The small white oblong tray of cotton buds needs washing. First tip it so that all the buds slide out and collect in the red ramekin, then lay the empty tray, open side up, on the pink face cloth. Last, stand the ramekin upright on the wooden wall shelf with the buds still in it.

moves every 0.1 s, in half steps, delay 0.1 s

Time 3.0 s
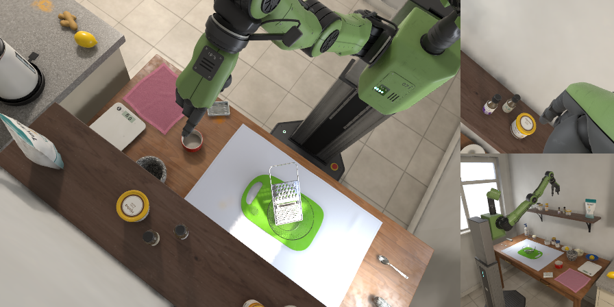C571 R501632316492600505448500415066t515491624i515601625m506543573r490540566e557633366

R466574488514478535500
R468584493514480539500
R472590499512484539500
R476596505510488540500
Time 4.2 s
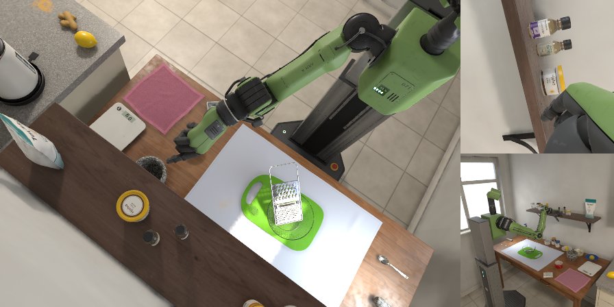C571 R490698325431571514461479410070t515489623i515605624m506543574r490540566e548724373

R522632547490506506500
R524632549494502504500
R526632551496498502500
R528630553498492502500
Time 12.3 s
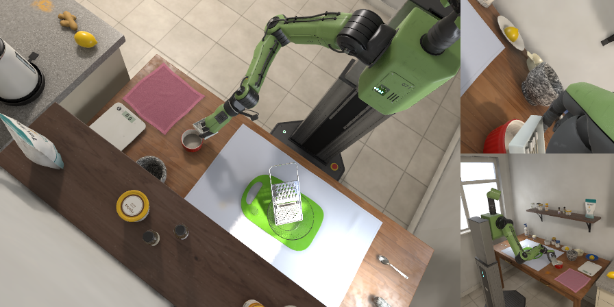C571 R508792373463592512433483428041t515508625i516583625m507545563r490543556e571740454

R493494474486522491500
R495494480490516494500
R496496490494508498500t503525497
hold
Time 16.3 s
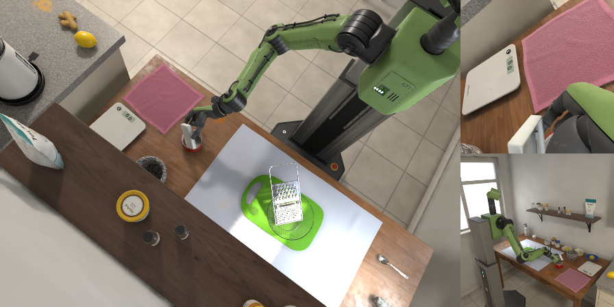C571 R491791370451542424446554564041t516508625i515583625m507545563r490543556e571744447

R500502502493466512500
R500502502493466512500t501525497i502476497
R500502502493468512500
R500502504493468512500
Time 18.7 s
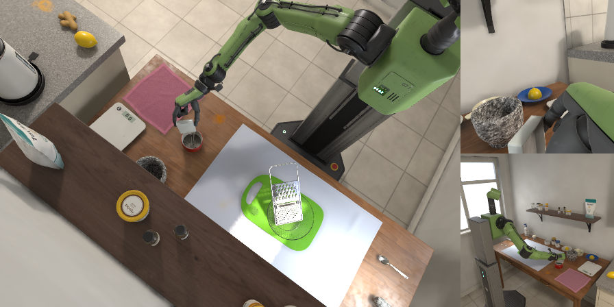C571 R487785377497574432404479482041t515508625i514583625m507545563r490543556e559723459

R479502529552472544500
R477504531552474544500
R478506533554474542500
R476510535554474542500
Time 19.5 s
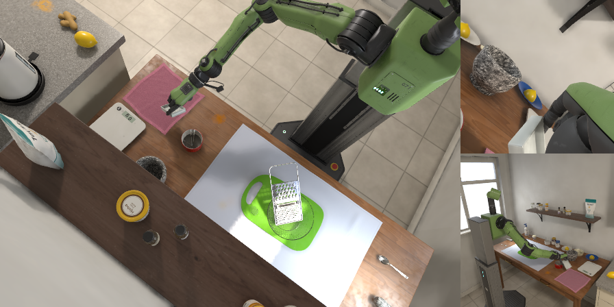C571 R476789394458590493442467426041t516508625i514583625m507545563r490543556e555717460

R474526553559482533500
R467536561559486531500t500525497
R463548564553492524500
R465558559539502516500
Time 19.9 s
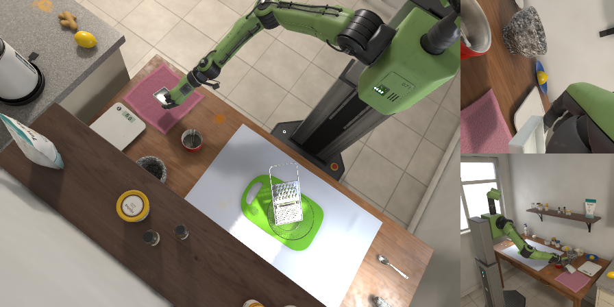C571 R468795407438575521457489411041t515508625i514583625m507545563r490543556e558722458

R470562545524510507500
R479558527510510502500
R487550513502508500500
R494538506500506500500
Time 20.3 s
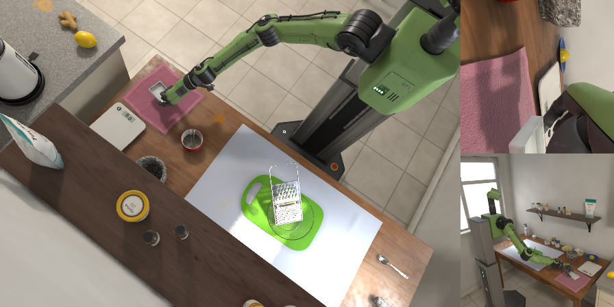C571 R463808416436568535452500412041t515508625i514583625m507545563r490543556e561735449

R498528502500504500500
R500520500500502500500
R500516500
hold
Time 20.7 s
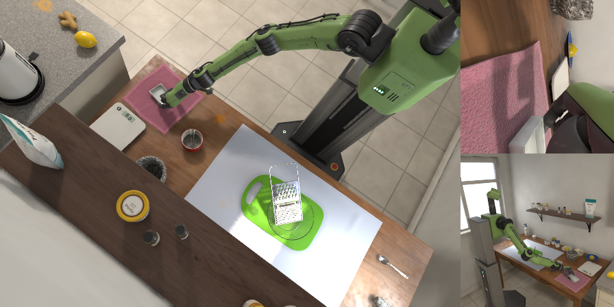C571 R463814416437569537450500413041t515508625i514583625m507545563r490543556e561740443

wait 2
Rt500513499i501488499
Rt500499500i500499500
Rt500499500i500501500
Rt500498500i500503500
Rt500497500i500504500
Rt500493500i500509500m500499503r500499502
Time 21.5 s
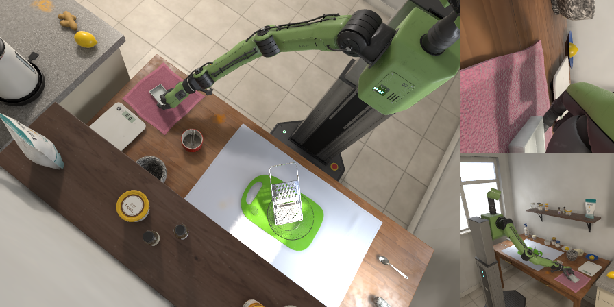C571 R462814416437568537450500413045t514505624i514585625m507545563r490543556e561740442

Rt500489500i500513500m500499506r500498506
Rt501493500i501509500r500497507
Ri501504500m500500506r500499506
Rm500500505r500500504
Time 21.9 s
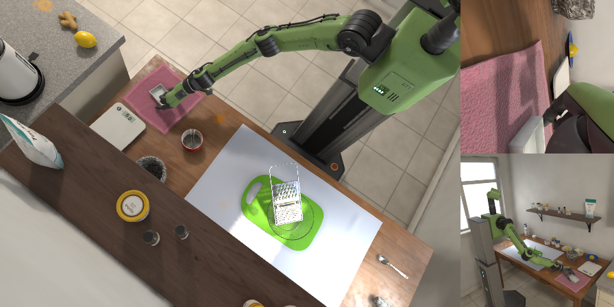C571 R462814416437568537450500413061t515495625i514598625m507544568r490541561e561740442

Rm500499505r500500503
hold
hold
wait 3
R500490498502502498500
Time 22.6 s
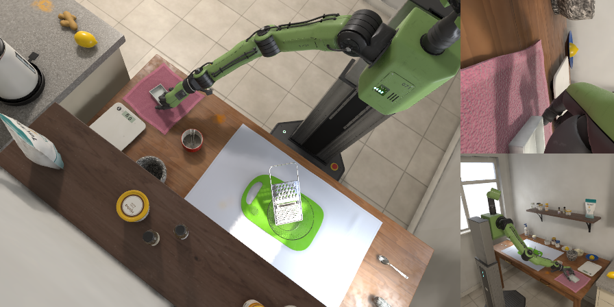C571 R462814416437568537450500413060t515495625i515599625m507543574r490540566e561740442

R502472498506506498500
R511456482506508496500
R528450457502504496500
R549456430498496496500
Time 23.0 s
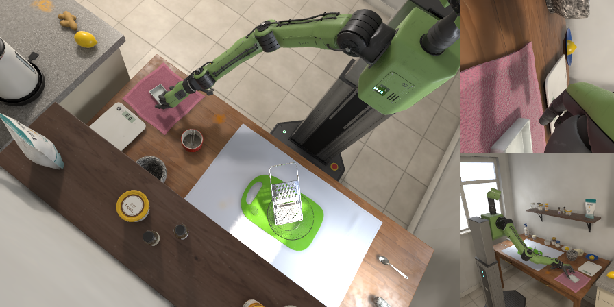C571 R464808414440568541447504416060t515495625i515599625m507543574r490540566e561738445

R566466411496486498500
R579478401496478498500
R585486402498474498500
R586488404498472500500
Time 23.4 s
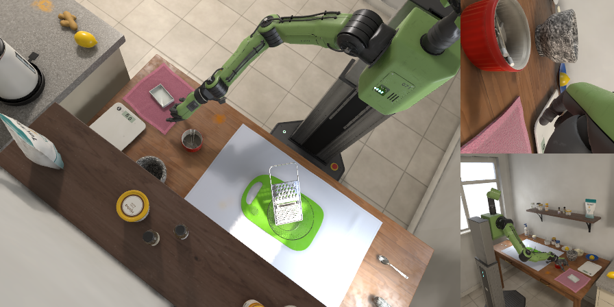C571 R478801395437570533457503410060t515495625i515599625m507543574r490540566e564737450

R588492408498472500500
R584494416498476500500
R575498427498480500500
R563498441496484500500
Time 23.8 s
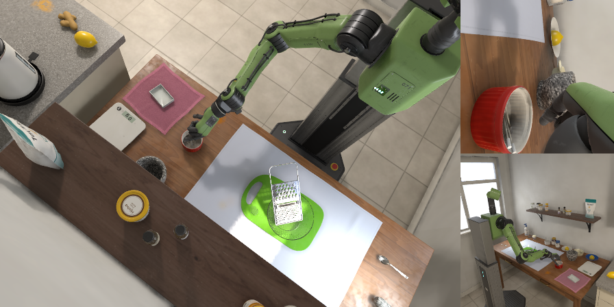C571 R495799376432571520474502404060t515495625i515599625m507543574r490540566e571743449

R550500454496486500500
R535500472
R517502487500496500500
hold
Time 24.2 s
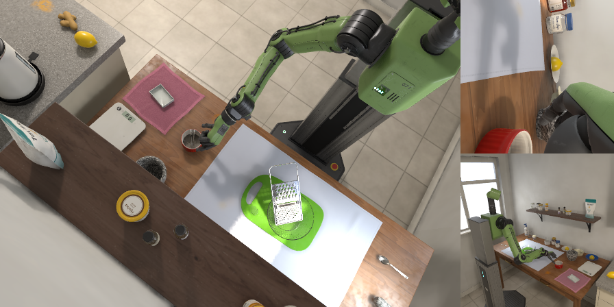C571 R504799367431571513481500402060t515495625i515599625m507543574r490540566e577748446

hold
hold
Rt500499500i500502499m500501501
Rt500491498i501510496m499505512r500500506
Rt497481493i503520491m498527535r499509529
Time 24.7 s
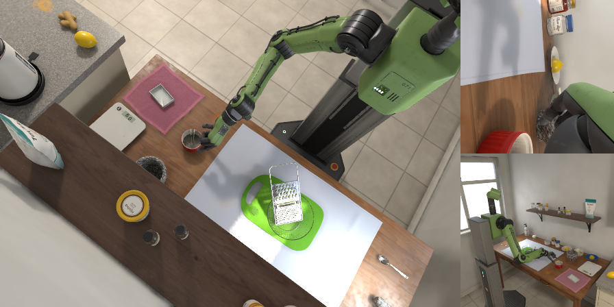C571 R504800367430571513482500402062t515494624i515600625m506544575r490540566e577749446

Rt498475487i505526485m497564537r497547547
Rt500478485i505517488m499577518r499575535
Rt499488490i503512491m500554500r499573509
Rt501495494m500524494
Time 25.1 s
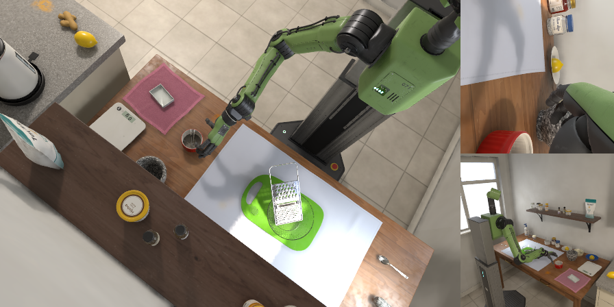C571 R504800367430571513482501402096t514467610i520625610m504614614r488599616e577749446

Rt501498497m500510496r500517493
Rr500510494
R498508500t501506506i500489508m500492507r500494506
R494524502502500500500t500512510i500486511m500488510r500490509
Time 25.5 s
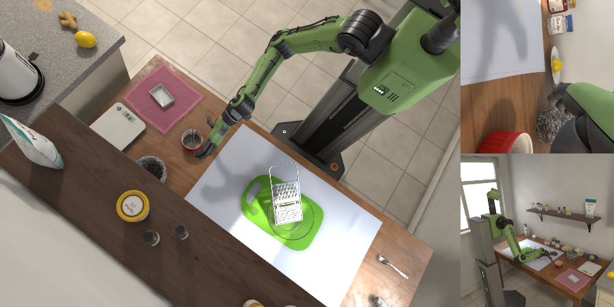C571 R504800367430571513482500402096t515464607i521630608m504630609r488628606e577749446

R488538501502498500500t500512509i500488509m500488509r500489508
R482542503504498502500t500509505
R478540505504500502500t500500501i500498501m500499500
R474534505502502502500t500502500i500495502m500498500
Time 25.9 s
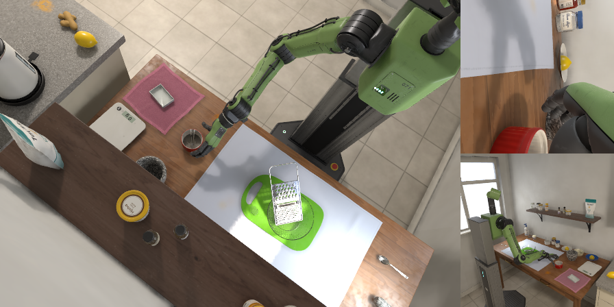C571 R501807368430570514483502402096t515477617i521616618m504616620r488617615e579751443

R476528505498504500500t500497498i500499500m500499500
R478520503494506498500t500501500i500501500m500500501
R486512503494506498500t500503502i500499500
R494504502t500510504i500494502m500497501
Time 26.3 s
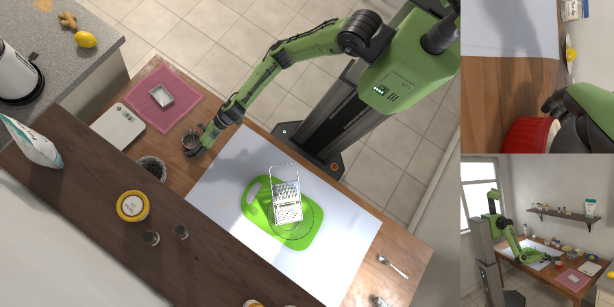C571 R496813369431570515479501402096t515477617i521615619m504616620r488616615e578753438

Rt500501500i500501499m500499500
Ri500504499m500501500
hold
Rt500502502i500497502m500496503r500496503
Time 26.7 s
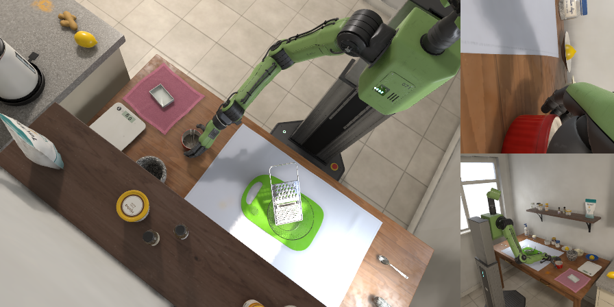C571 R496813369431571515479500402096t515480618i521615619m504616620r488616615e578753438

Ri500494503m500494503
Rt500503502i500494503m500494503r500496503
Rt500504502i500496503m500495503r500495503
Rt500505502i500496502m500495502r500495503
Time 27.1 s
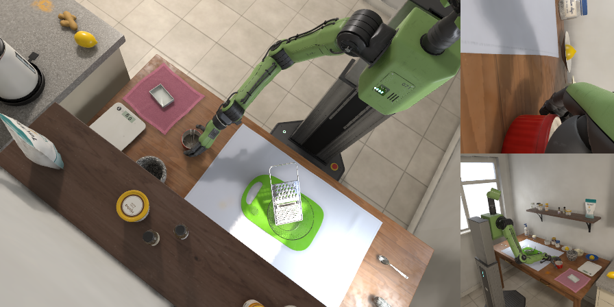C571 R496813369431571515479500402096t515482620i521610622m504610623r488612619e578753438

Rt500504502i500494502m500495501r500495502
Rt500503502i500493503m500495501r499495501
Rt500502501m500494500r499495500
Rt500504501i500502499m500495500r500494500
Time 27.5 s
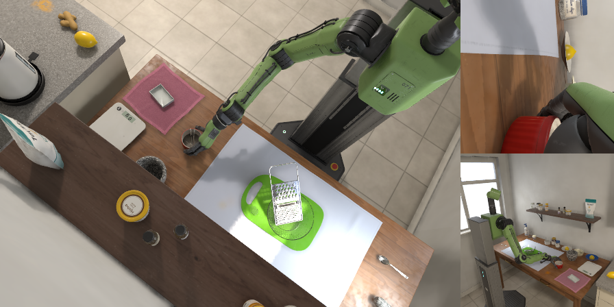C571 R496813369431571515479500402096t515486622i521601626m504603625r487605621e578753438

Rt500506502m500495500r500494500
Rt500509501m500495500r500494500
Rt500502501m500495500r500494500
Rm500499500r500494500
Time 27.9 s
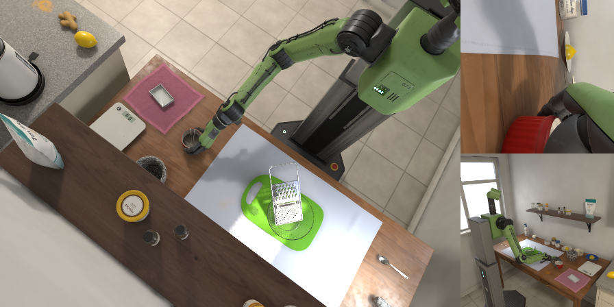C571 R496813369431571515479500402090t515495625i521603625m504597625r487597621e578753438

Rt500509502i500491502m500497500r500497500
Rt501523503i500485503m500494500
Rt501531502i500481503m500491500r500496501
Rm500489500r501492501
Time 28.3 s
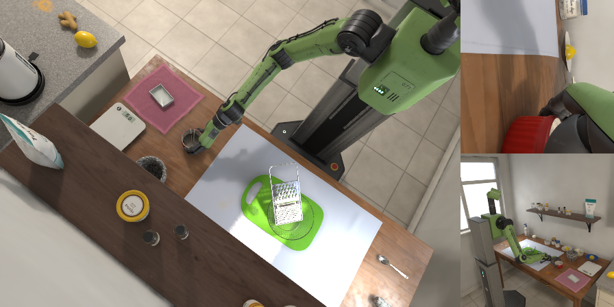C571 R496813369431571515479500402082t515499626i521595627m504596625r487595621e578753438

Rt500525501i500486501m500488500
hold
Rt499525501
Ri499488501
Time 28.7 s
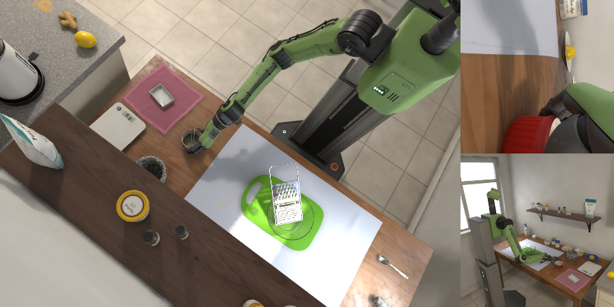C571 R496813369431571515479500402081t516499626i521594627m504596625r487594622e578753438

R500490496
R500474490500502500500
R501448478500504500500
R504422466500506500500t497525500
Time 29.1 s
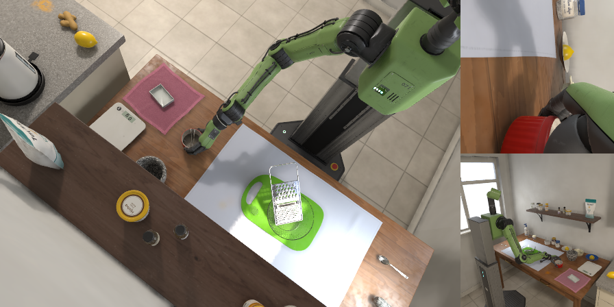C571 R496810368431571516478500403081t516499626i521594627m504595625r487594622e577753438

R506404452498508500500
R509394442498510500500
R511388434500510500500
R513388431
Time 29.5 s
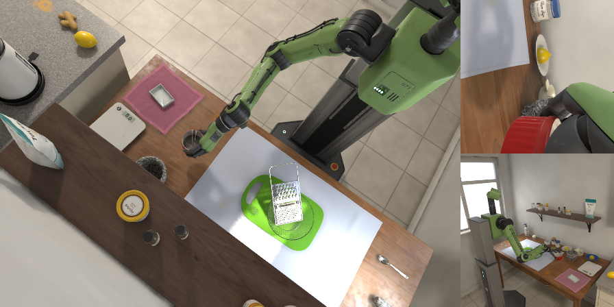C571 R497790358432571520472499404080t516499625i521594627m504595626r487593622e574752435

R517388431500504500500
R517388433
R519388435500498500500
R519390435500496500500
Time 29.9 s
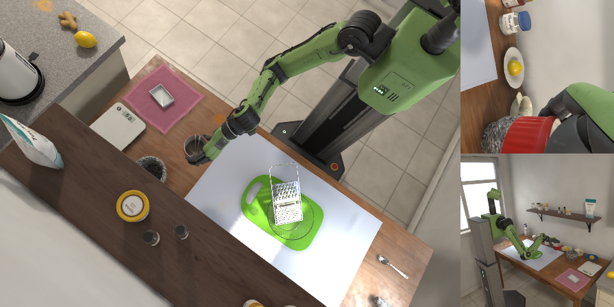C571 R501767343433571521469500405080t516499625i521594627m504595626r487593622e571754420

R521388433500492500500
R523388435500490500500
R523388435500488500500t497526501m501490500r500494500
R525388437500486500500
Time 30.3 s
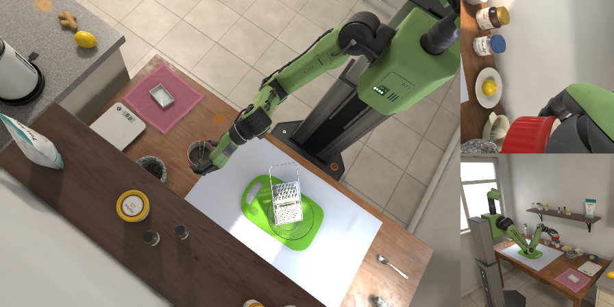C571 R505744330432571518475500403080t515499625i521594627m504595626r487593622e567753399

R525388437500484500500
R527390437500482500500
R527390437500482500500
R529390437500480500500
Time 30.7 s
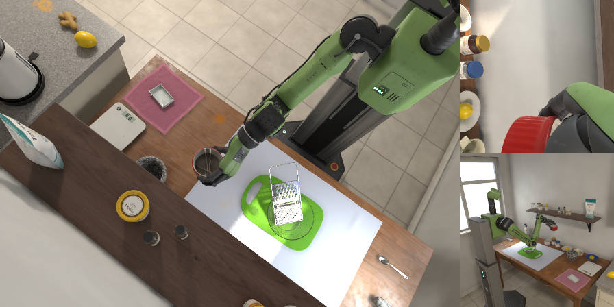C571 R510720316430571510486500401081t515499625i521594627m504595626r487593622e564744376

R529392435498480502500
R529394431498478502500
R529398425500478500500
R528402419500478500500
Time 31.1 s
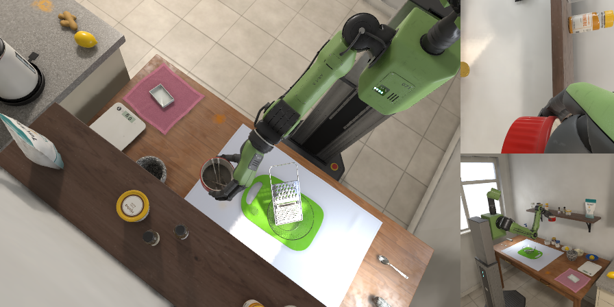C571 R516698302429570499501500400081t515499625i521594627m504595626r487593622e564728356

R522414409500480500500
R515430397498482500500
R505454386498484500500
R493478382498486502500
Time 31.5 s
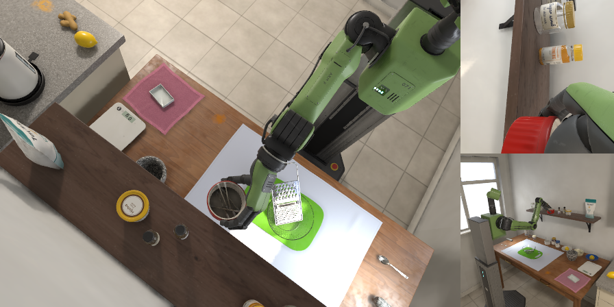C571 R520682281430571489515500401081t515499625i521594627m504595626r487593622e566709342

R485498389498490502500
R476512403498494500500
R475520425
R476524445
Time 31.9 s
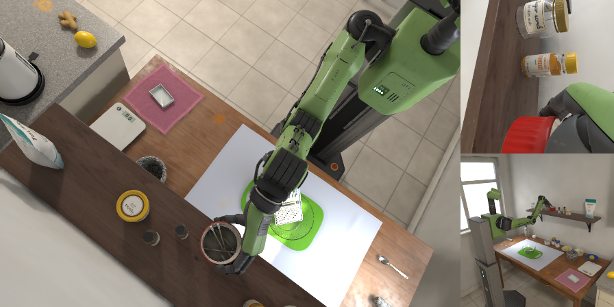C571 R516681260431571485521500402081t515499625i521594627m504595626r487594622e569695336

R480524461
R485520473
R491514484
hold
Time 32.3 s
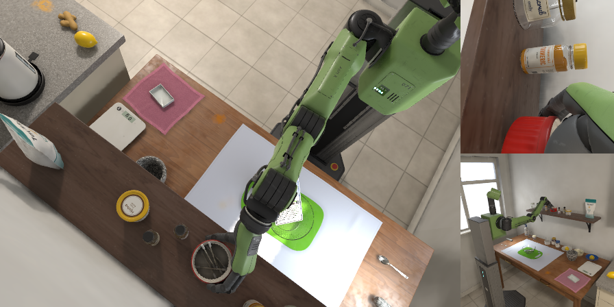C571 R512686252431571485521500402081t515499625i521594627m504595626r487594622e569688335

hold
R500500502
R500500502500500500500
hold
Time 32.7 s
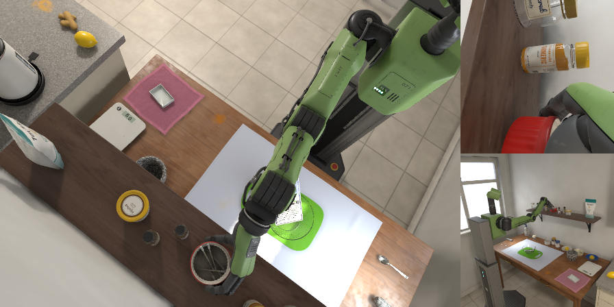C571 R512686251431571485521499402081t515499625i521594627m504595626r487594622e569688335

hold
R500502500
R500506500
R502508500
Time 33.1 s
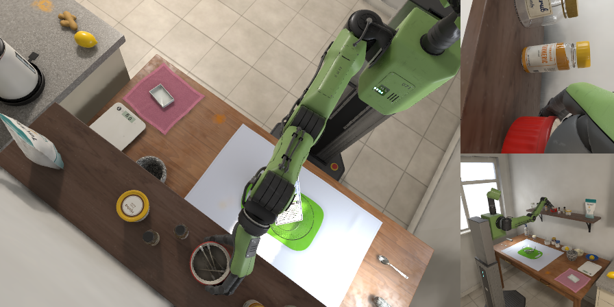C571 R512687251431571485521500402081t515499625i521594627m504595626r487594622e569688335

R502506500
R502506500
R500508502
R500508502
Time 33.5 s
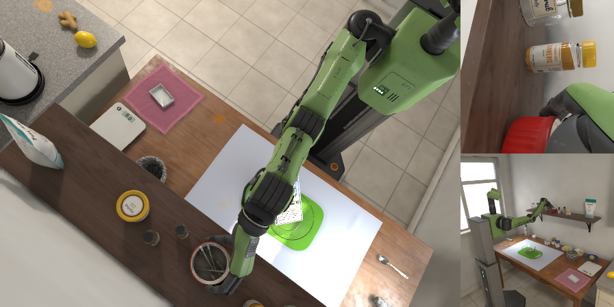C571 R512689251431571485521499402081t515499625i521594627m504595626r487594622e569689335

R500508502
R502506500
R502508500
R502508500
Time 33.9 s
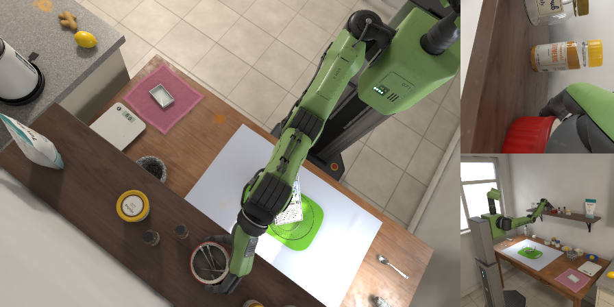C571 R512691251431571484521499402081t514499625i521594627m504595626r487593622e569691335

R500510500502500500500
R500498500502500500500
hold
hold
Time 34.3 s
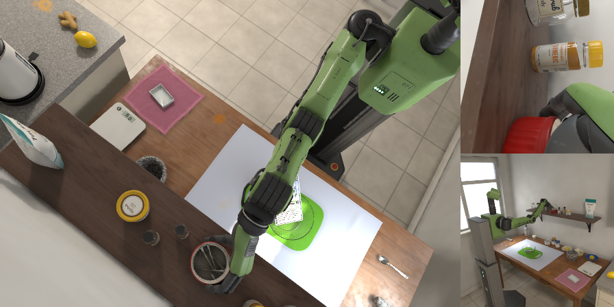C571 R512691252431571484521499402081t514499625i521594627m504595626r487594622e569691335

Rt500525501r502493500
hold
hold
R500500500t499515502i500493501m500494500r500496500
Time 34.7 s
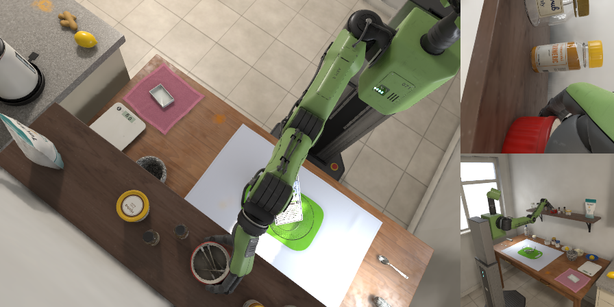C571 R512691251431571484522500402081t515498625i521593627m504595626r488593622e569691335

Rt499503500i500499500m500499500r500499500
Rt499499500i500501500m500501500r500501500
Rt499498500i500503500m500503500r500503500
Rt499498500m500504500r500504500
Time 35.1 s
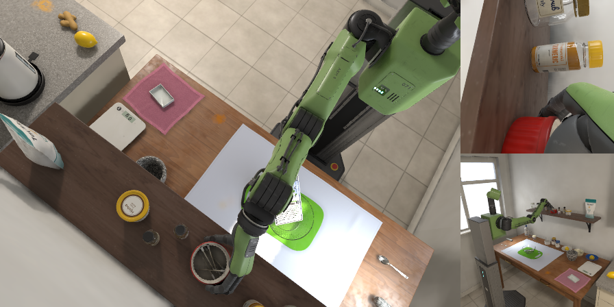C571 R512691251431571484522500402085t514496625i521595626m504596626r487595622e569691335

Rt500496499i500506499m500509500r500509500
Rt501485493i500516493m500515496r500517496
Rt501483492i500515493r500515496
Rt501491495i500510495
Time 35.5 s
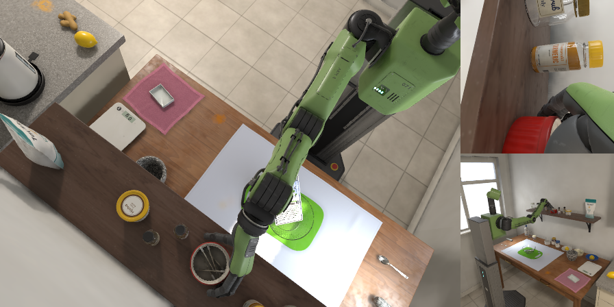C571 R512691251431571485522500402096t515485622i521607623m504609624r487609620e569691335

Ri500503499
R500500500m500501499
hold
hold
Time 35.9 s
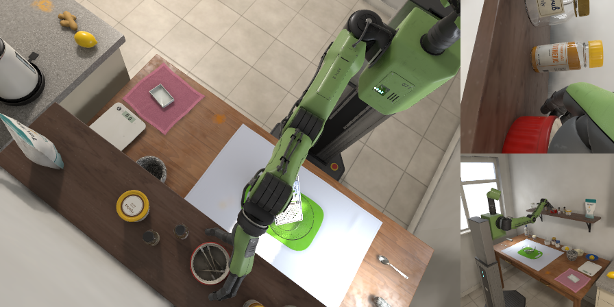C571 R512691251431571485522500402096t515480618i521613620m504614621r487614618e569691335

hold
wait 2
R502498500500496506500
R508494502497488520500
R518488507493482532500
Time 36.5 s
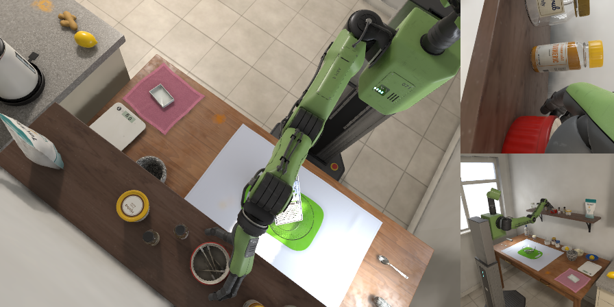C571 R512690251430570484522500403096t515480618i521613620m504614621r487614618e569692335

R526478511490480536500
R533464520493484530500
R539452532499490516500
R542448542502496502500
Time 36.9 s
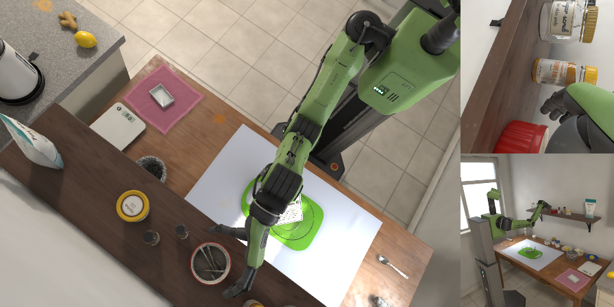C571 R516685253419551471534501406096t515480618i521613620m504614621r487614618e573704336

R544448544507502484500
R544454538507506472500
R541458530507510470500
R535468524507508474500
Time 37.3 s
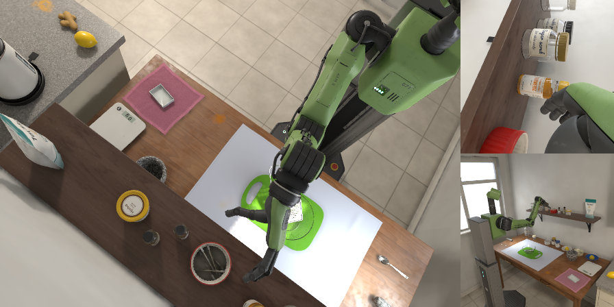C571 R526675262423558472535501406096t515480618i521613620m504614621r487614618e574701334

R527474517507508480500
R519482513505506484500
R510490506
hold
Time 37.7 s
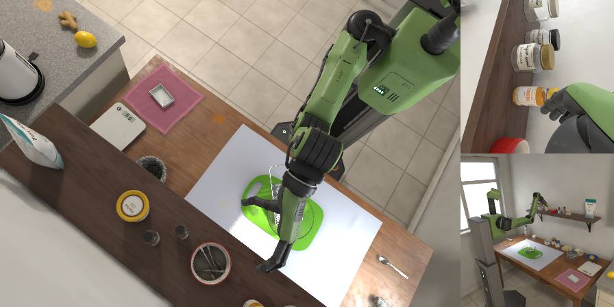C571 R532670266432570479530501404096t515480618i521613620m504614621r487614618e574693333

R500500500
hold
hold
hold
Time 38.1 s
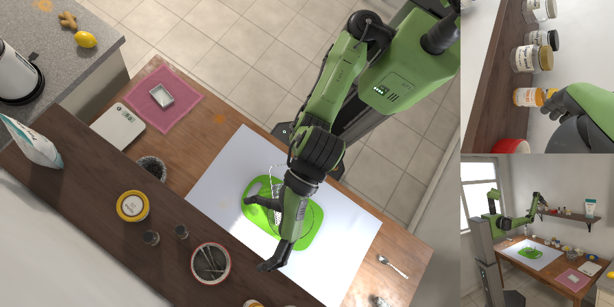C571 R532669266432571480529501404096t515480618i521613620m504614621r487614618e574693333

hold
hold
hold
hold
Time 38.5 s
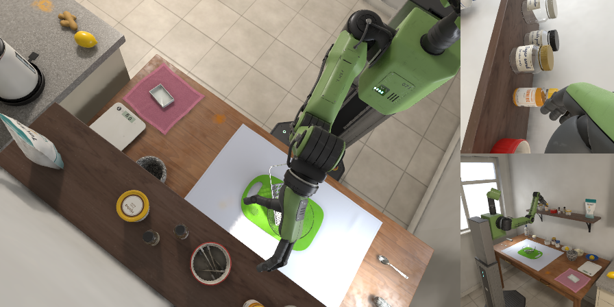C571 R532669266432571480529501404096t515480618i521613620m504614621r487614618e574693333

done
